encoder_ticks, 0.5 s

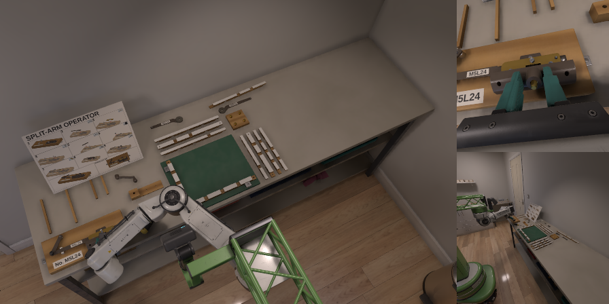R joints -17 94 -102 90 -133 94 110, 749 444 913, 77 1 -64, 1 -100 0, 34. Torso joints 348. Base. Camera 117 259 2460, 44 -25 -86, -44 -89 4
1852,3121,889,3077,530,3123,3295,34,348,0,0,2048

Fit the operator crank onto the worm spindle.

1849,3152,917,3111,564,3165,3301,34,348,0,0,2048
